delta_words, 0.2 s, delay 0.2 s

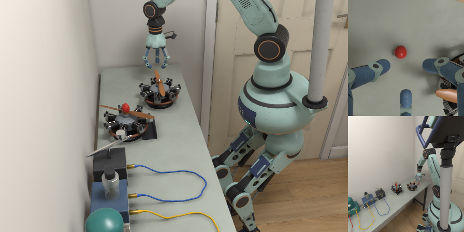R -80 718 1454, 1 100 -1, -5 -1 -100, 51, tips 0 -33 146, 29 17 146, -29 16 146. Base. Camera 1618, 0 57 82, 100 0 0

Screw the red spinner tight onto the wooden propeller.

R left 1 down 43 away 11 ccw 3 close 1t500500500i500500500m500500500 B500500500
